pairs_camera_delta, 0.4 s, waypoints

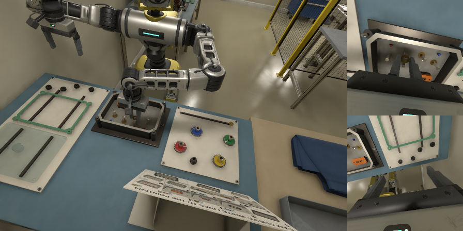R -448 -279 725, -15 61 78, -96 -27 2, 110. L -168 4 757, -10 62 78, -96 -26 8, 22. Base. Camera 692, 11 -62 -77

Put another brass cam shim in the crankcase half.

R: position x=+0 y=+0 z=+0 | L: position x=-3 y=+4 z=+7 rotation rx=+0.0 ry=-0.1 rz=+0.2 grip=-2
